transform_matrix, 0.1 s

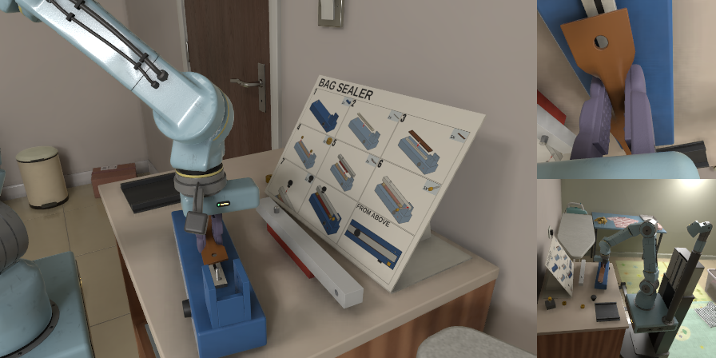R 365 -200 78, -1 1 -100, -98 19 1, 11. Base. Camera 211 -688 398, 43 81 -40, 88 -48 -2
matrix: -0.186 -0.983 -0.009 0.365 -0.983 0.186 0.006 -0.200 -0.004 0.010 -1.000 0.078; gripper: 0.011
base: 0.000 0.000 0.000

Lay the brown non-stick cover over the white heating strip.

matrix: -0.186 -0.982 -0.008 0.364 -0.982 0.186 0.004 -0.201 -0.002 0.008 -1.000 0.077; gripper: 0.007
